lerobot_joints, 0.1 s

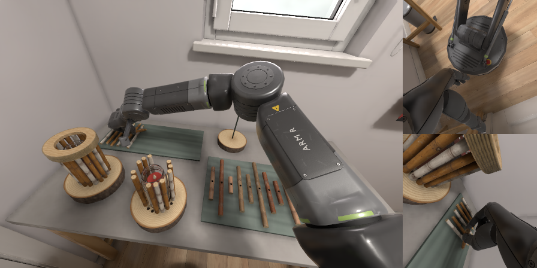R joints 118 11 -117 76 81 -36 7, 662 27 886, 42 -22 -88, 47 88 0, 2, tips 15 34 125, 16 58 126, 6 44 72, -10 41 64, -22 40 58. L joints 12 62 -43 138 51 -85 -54, 220 262 639, 16 45 -88, 38 79 48, 96, tips 15 12 123, 21 -106 124, 4 -106 125, -13 -107 122, -28 -104 102. Torso joints 179. Base. Head -24 32. Camera 160 -35 1269, 67 -35 -65, -40 -91 7
{"right_j1.pos": 118.5, "right_j2.pos": 10.5, "right_j3.pos": -117.3, "right_j4.pos": 76.2, "right_j5.pos": 80.6, "right_j6.pos": -35.8, "right_j7.pos": 7.0, "right_grip.pos": 2, "right_thumb_x.pos": 15.0, "right_thumb_y.pos": 34.1, "right_thumb_z.pos": 124.8, "right_index_x.pos": 15.8, "right_index_y.pos": 57.8, "right_index_z.pos": 125.7, "right_middle_x.pos": 6.4, "right_middle_y.pos": 43.8, "right_middle_z.pos": 72.0, "right_ring_x.pos": -9.6, "right_ring_y.pos": 40.8, "right_ring_z.pos": 63.8, "right_little_x.pos": -21.7, "right_little_y.pos": 39.7, "right_little_z.pos": 57.6, "left_j1.pos": 12.1, "left_j2.pos": 61.9, "left_j3.pos": -42.8, "left_j4.pos": 137.9, "left_j5.pos": 50.7, "left_j6.pos": -85.3, "left_j7.pos": -53.9, "left_grip.pos": 100, "left_thumb_x.pos": 15.1, "left_thumb_y.pos": 12.0, "left_thumb_z.pos": 123.1, "left_index_x.pos": 21.1, "left_index_y.pos": -105.7, "left_index_z.pos": 124.2, "left_middle_x.pos": 4.0, "left_middle_y.pos": -106.2, "left_middle_z.pos": 125.3, "left_ring_x.pos": -12.5, "left_ring_y.pos": -106.9, "left_ring_z.pos": 121.5, "left_little_x.pos": -28.1, "left_little_y.pos": -104.4, "left_little_z.pos": 102.2, "t1.pos": 179.4, "forward.pos": 0.0, "left.pos": 0.0, "turn_left.pos": 0.0, "pan.pos": -24.2, "tilt.pos": 32.0}

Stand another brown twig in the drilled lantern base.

{"right_j1.pos": 119.8, "right_j2.pos": 10.2, "right_j3.pos": -118.1, "right_j4.pos": 76.7, "right_j5.pos": 75.8, "right_j6.pos": -36.4, "right_j7.pos": 9.4, "right_grip.pos": 0, "right_thumb_x.pos": 15.3, "right_thumb_y.pos": 38.1, "right_thumb_z.pos": 124.7, "right_index_x.pos": 16.0, "right_index_y.pos": 54.7, "right_index_z.pos": 125.1, "right_middle_x.pos": 6.3, "right_middle_y.pos": 43.6, "right_middle_z.pos": 72.3, "right_ring_x.pos": -9.6, "right_ring_y.pos": 40.4, "right_ring_z.pos": 64.2, "right_little_x.pos": -21.5, "right_little_y.pos": 39.2, "right_little_z.pos": 58.1, "left_j1.pos": 12.1, "left_j2.pos": 61.9, "left_j3.pos": -42.8, "left_j4.pos": 137.8, "left_j5.pos": 50.6, "left_j6.pos": -85.3, "left_j7.pos": -54.0, "left_grip.pos": 100, "left_thumb_x.pos": 15.1, "left_thumb_y.pos": 12.0, "left_thumb_z.pos": 123.1, "left_index_x.pos": 21.1, "left_index_y.pos": -105.6, "left_index_z.pos": 124.2, "left_middle_x.pos": 4.0, "left_middle_y.pos": -106.2, "left_middle_z.pos": 125.3, "left_ring_x.pos": -12.5, "left_ring_y.pos": -106.9, "left_ring_z.pos": 121.5, "left_little_x.pos": -28.1, "left_little_y.pos": -104.4, "left_little_z.pos": 102.2, "t1.pos": 179.7, "forward.pos": -0.1, "left.pos": 0.1, "turn_left.pos": 0.0, "pan.pos": -24.2, "tilt.pos": 32.0}
